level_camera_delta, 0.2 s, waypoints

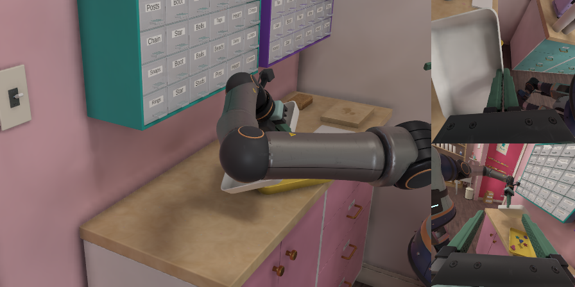R 569 367 1285, -88 7 -48, -48 -25 84, 80. L 180 489 1160, 53 68 50, 83 -32 -46, 3. Camera 693, 0 40 92, 100 -1 0

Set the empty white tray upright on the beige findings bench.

R500500500 L482520486495502518497
